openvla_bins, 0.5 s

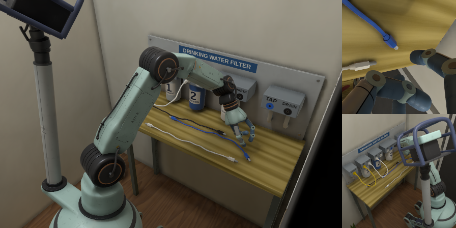R 310 115 1114, 38 92 12, 53 -11 -84, 36, tips 0 28 102, 21 12 147, -22 12 147. Base. Camera 821, -1 -81 -58

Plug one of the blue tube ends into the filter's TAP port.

137 145 131 129 146 142 63 128 128 128 128 128 128 128 128 128 128 128 128
